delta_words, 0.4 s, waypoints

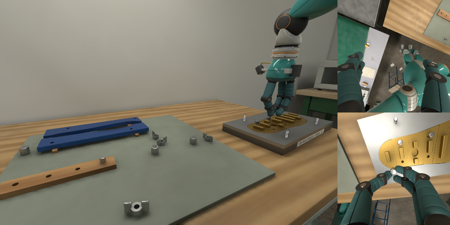R 317 129 472, 0 100 1, 92 -1 39, 3, tips 0 -12 146, 12 11 148, -12 6 146. L -387 -249 -177, 0 100 0, 70 0 72, 126, tips 0 75 145, 12 -74 147, -12 -74 147. Base. Head -46 16. Camera 1068, 0 28 96, 100 0 0

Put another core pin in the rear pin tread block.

R right 26 down 26 away 9 cw 2 close 3t500505498i500494498m500500500 L right 0 B500500500
